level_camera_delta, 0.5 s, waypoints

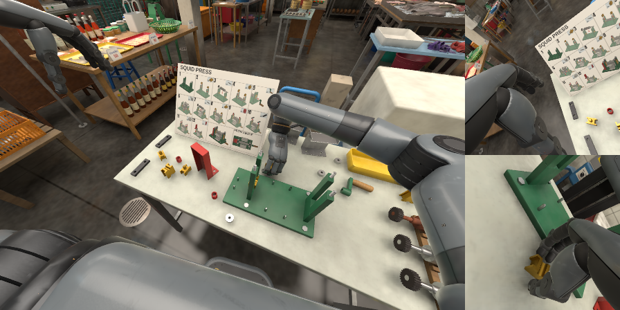R 151 494 357, -22 98 2, -6 0 -100, 39, tips 16 19 123, 26 75 125, 6 74 125, -15 74 121. L -336 154 365, 0 100 0, -25 0 -97, 96, tips 17 13 122, 29 -106 123, 6 -107 125, -18 -107 121. Base. Head 14 50. Camera 1313, 0 77 64, 100 0 0

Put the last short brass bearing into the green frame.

R500500500500500500482t501510499i500493499m500493499r500490500 L500500500 B500500500
